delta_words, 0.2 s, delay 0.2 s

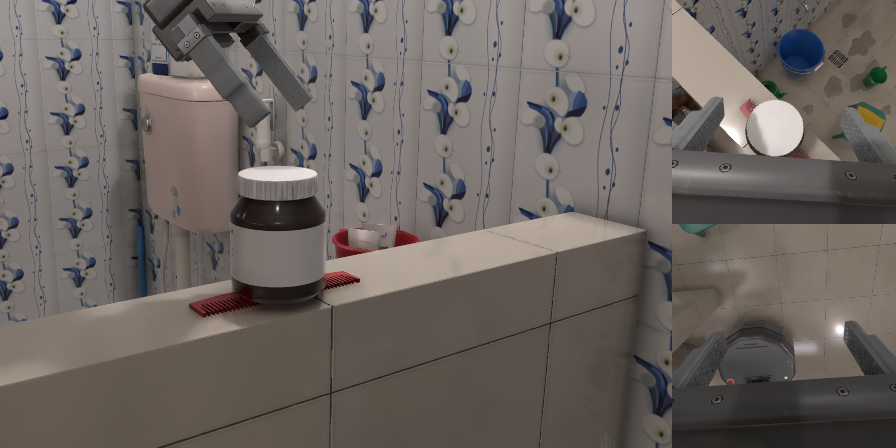R -532 225 75, 0 100 0, -82 0 -58, 110. L -50 66 659, 62 76 -16, -25 0 -97, 110. Camera 1244, 0 26 97, 100 -1 0

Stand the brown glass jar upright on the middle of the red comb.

R right 1 tipaway 0 L right 18 up 18 near 8 tipaway 0
